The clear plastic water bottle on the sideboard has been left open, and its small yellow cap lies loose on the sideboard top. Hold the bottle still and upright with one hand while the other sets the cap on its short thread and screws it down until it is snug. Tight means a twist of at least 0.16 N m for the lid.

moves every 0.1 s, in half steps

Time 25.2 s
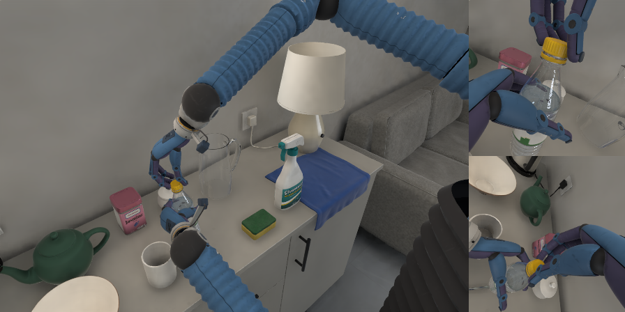C536 R462633406510599504400509502026t515524645i523565643m506563643r490558637e564534484 L467662413530542586595499468044t515495647i522439642m505434642r489423638e561668277

R503498493509584504500
R504498491510586502500e456488423
R503498493510586502500e456490418
R503498495509586504500e454500417
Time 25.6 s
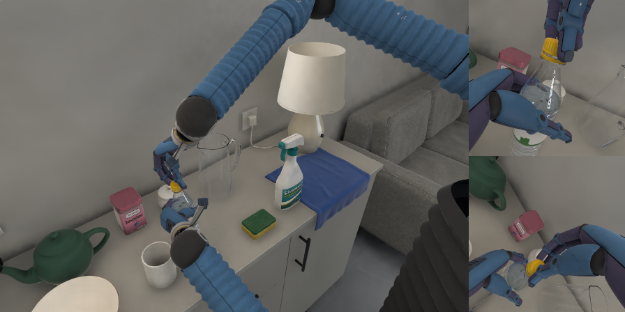C536 R462633405509599504421505561026t515523645i523565643m506563643r490558637e557530471 L468662413530542586595499467044t514495647i522439642m505434642r489423638e561668277

R502498496509588504500i498481493
R502498496510588502500e455520420
R503498495510586502500
R501498494510586502500e459536426
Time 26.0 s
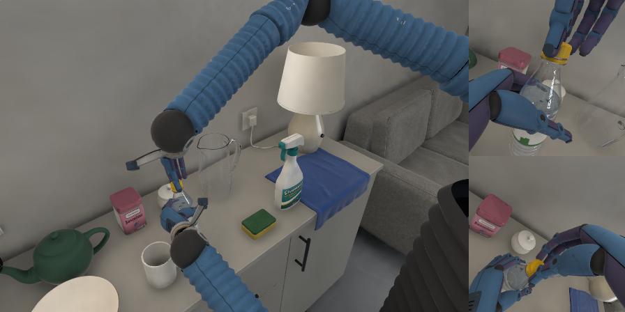C536 R461633405508600504473498596026t515523645i524565643m506563643r490558637e549532457 L468662413530542586595499467044t515495647i522439642m505434642r489423638e561668277

R500498496508586502500
R503498495508586502500e465546438 Lt500486501m500504499
R502498496508582502500
R502498496506574501500e474546455
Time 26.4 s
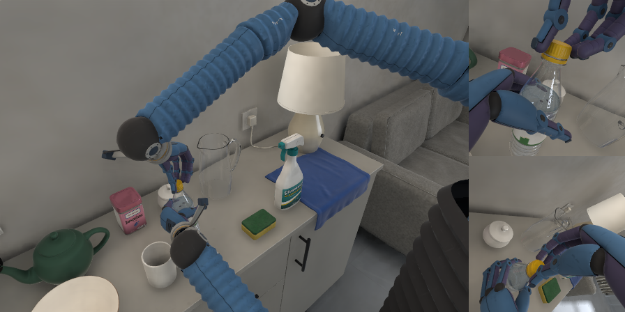C536 R461633404508600505534492594025t513524645i524564642m506564643r490558637e543539446 L468662413530542586594499467042t514494647i522439642m505434642r489423638e561668277

R503498497504564500500e480532458
R503498497504552502500t508529498i496482493
R503498499504540502500
R502498501502530501500t511528498
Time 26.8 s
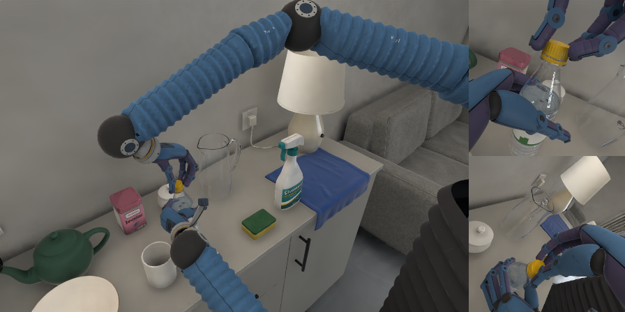C536 R461633404509600505567491573025t510524645i524564642m506564643r490558637e541543441 L468662413530542586594499467042t513494647i523439642m505434643r489422638e561668277

R503498499501520498500 L500496500500498500500
Rt513529498
R503498499500504500500
hold
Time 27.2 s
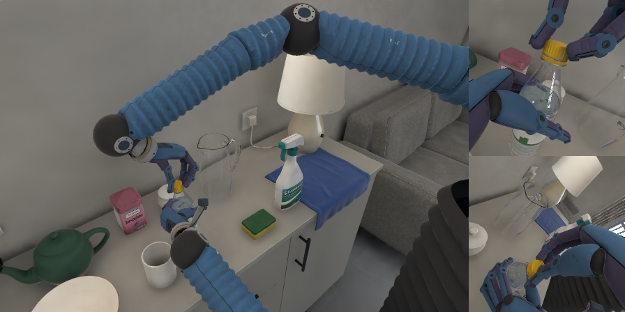C536 R461633404509599505573490567026t513524645i524564642m506564643r490558637e540545441 L468662413530542586595499467043t512494647i523439642m505434643r489422638e561668277

hold
R503500497502508501500e495494469 Lt504486501
R503500499502514501500e496476452
R503498497502516501500e495478449
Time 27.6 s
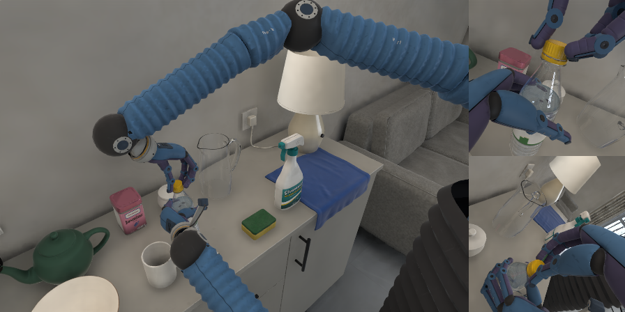C536 R461633404509599505576490564026t514523645i524564642m506564643r490558637e540541437 L468662413530542586595499467045t513496647i523439642m505434643r489422638e561668277

R503498499500514500500e496486456
hold
R503498499500504500500
hold
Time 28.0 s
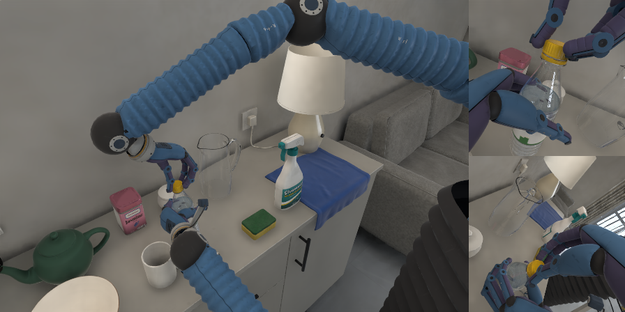C536 R460633404509599505580490559026t514524645i524564642m506564643r490558637e541537432 L468662413530541586594500467045t513496647i523439642m505434643r489422638e561668277

Lt504485502
Rt511529497i496482493e493512486
R504500500501508498500e494500464
R503500499502516501500e495492449 Lt504487501m500503499
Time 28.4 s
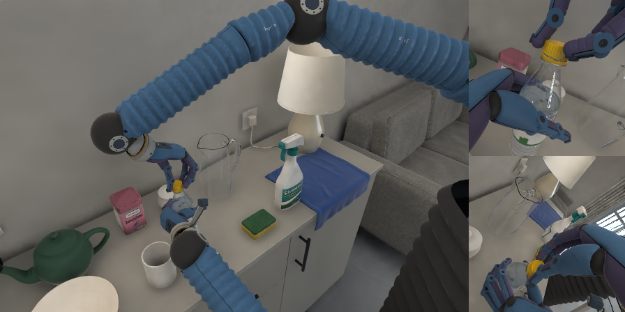C536 R461633404510599505581490558026t514523644i524564642m506564643r490558637e541535430 L468662413530542586594499467044t513496647i523440642m505434643r489423638e561668277

R500498500502516501500e495502458 Lt505485501
R497498501501512498500
R499498502
L503494499t503485501i499510497r500504499
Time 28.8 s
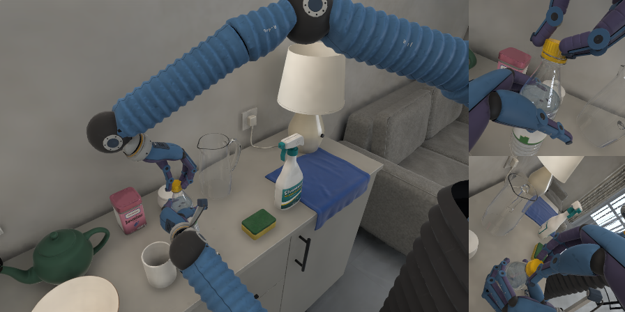C536 R460633404510599505585489552025t515524644i523565642m506562642r490558637e541534425 L467662413531542586594499467047t515497646i523438642m505433643r489422638e560668277

hold
hold
R507500499499494502500t507521499i497484495m500493497
R507500499499486502500t502507500i499495498m500498499e496516514 Lt503485502i498512497r500503499
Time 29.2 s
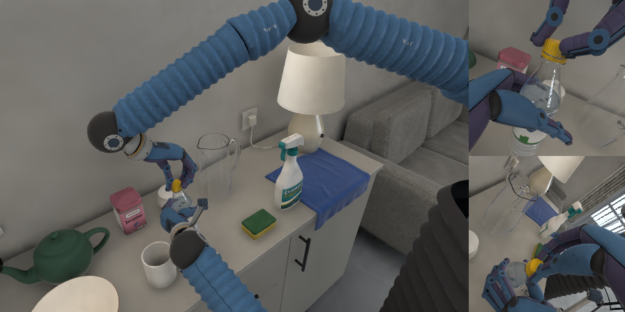C536 R460633404510599504584490553025t515524644i523566642m506562642r490558637e541533426 L468662413531542586594499467048t514498646i523437642m505433643r489421638e561668277

R507498499500482500500t499500500i500501500m500501500 Li498514496
R504498500498482499500t500499500r500501500e494522513
R503494499498486499500m500501500r500502500
R502488501498490499500t500499500i500501500m500501500e493522510
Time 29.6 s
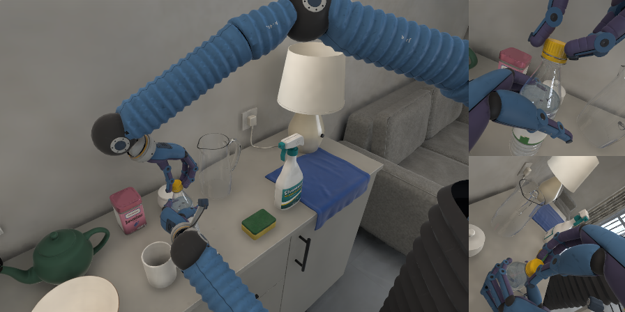C536 R460633404509599505577490564029t515522644i524568643m506564642r490559637e541534429 L468662413530542586595499468045t515495647i523438641m505433643r489422638e561668277

R501474498500492500500t500498500i500503500m500503500r500504500e494520513 Lt501486501
R501466498500496500500t500491500i500506500m500506500r500509500e497520516
R503472499500498500500t500488500i499508500m500509500r500512500e497516507
Rt500487499i499509500m500510500r500513500
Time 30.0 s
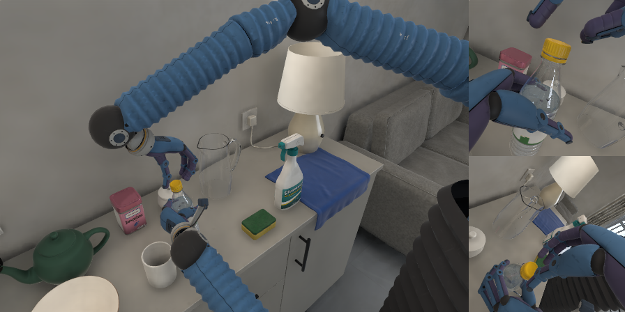C536 R460628403509599505574490567043t515514644i523574643m506570642r490568637e542535434 L467662413530542586595499468046t515496647i523438641m505433643r489422638e561668277

Rt500489499i500510500m500510500r500512500
Rt500489499i500510500m500510500r500511500
Rt500492499m500507500r500508500
hold
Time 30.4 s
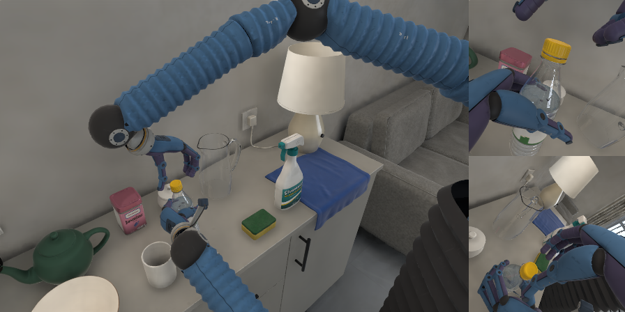C536 R460628403509599505574490567069t515500643i523586643m506583642r490583638e542535434 L467662413530542586595499468046t515496647i523438641m505433643r489422638e561668277

R502496501i500500499
Ri500498500
Ri500498500
hold
R504496500
hold
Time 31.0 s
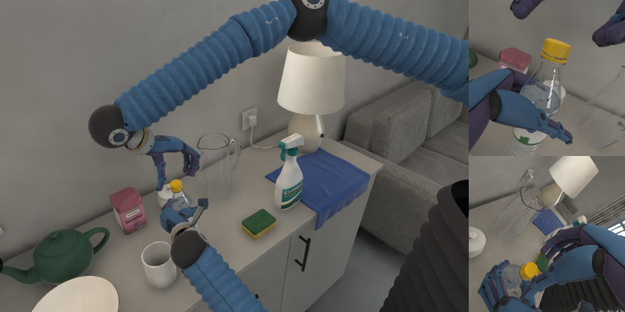C536 R460628404509599505574490567070t515499643i523584642m506584642r490584638e542535434 L467662413530542586595499468046t515496647i523438641m505433643r489422638e561668277

R502494501 Lt500493501i499506499m500502499r500501500
R502490501 Lt501500500i500501500m500501500r500501500
R504482500 Lt500503500i500499500m500499500r500499500
R504472500500498500500 Lt500501498
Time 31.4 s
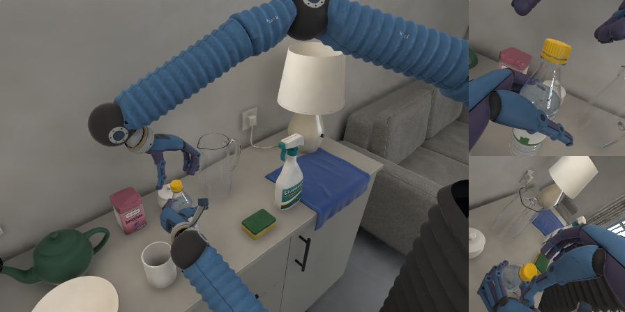C536 R460626404509599505574490567070t515499643i523584642m506584642r490584638e542534434 L467662413530542586595499468050t514499646i523436642m505433643r489421638e561668277

R504466500 Lt500499498m500499500r500499500
R503460499500498500500 Lt501498498i500499500m500498500r500498500
R503456499500496500500 L500496500t501501499i500498500m500495500r500495500
R504454502 Lt501510499i500490500m500488499r500489499
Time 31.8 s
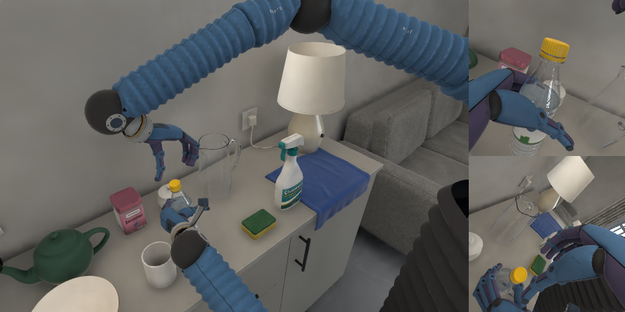C536 R460619404509599505572490568070t515499643i523584642m506584642r490584638e543530435 L467662413530542586595499468060t515505643i523431642m505429643r489417638e561668277

R504456502500498500500e502488490 L500496500t501518497i500481499m500482498r500488499
R503458499500498500500 L500496500t502520495i500474499m500481499r500489500
R503458499500498500500 L501496498t500514496i500478499m500482499r500491500
R504462500498498499500 L500496496i500485500m501485500r501491500
